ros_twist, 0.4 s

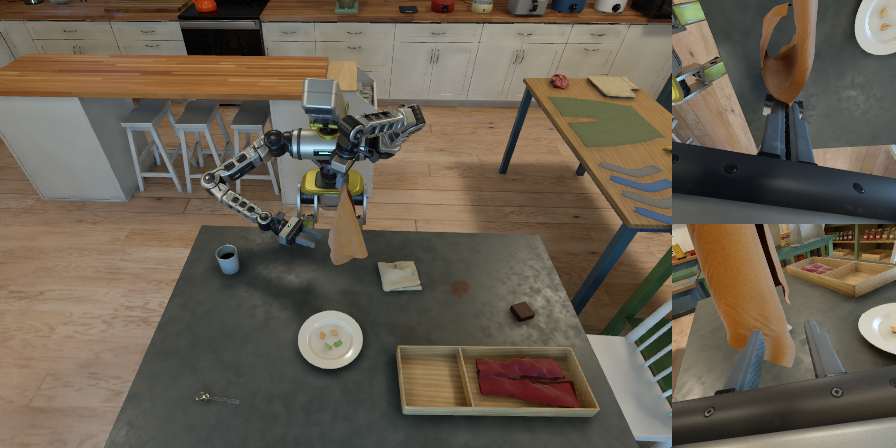R 429 -32 180, 35 93 -11, 94 -35 0, 40. L 431 61 442, -6 -16 -99, 94 -35 0, 2. Base. Camera 1451 108 1210, -73 -4 -68, -5 100 -1

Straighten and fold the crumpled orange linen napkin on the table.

right_twist: {linear: {x: 0.035, y: 0.031, z: -0.005}, angular: {x: 0.07, y: -0.01, z: 0.22}}
right_gripper: {position: 0.030}
left_twist: {linear: {x: 0.000, y: 0.000, z: 0.000}, angular: {x: 0.00, y: 0.00, z: 0.00}}
left_gripper: {position: 0.000}
cmd_vel: {linear: {x: 0.000, y: 0.000}, angular: {z: 0.000}}
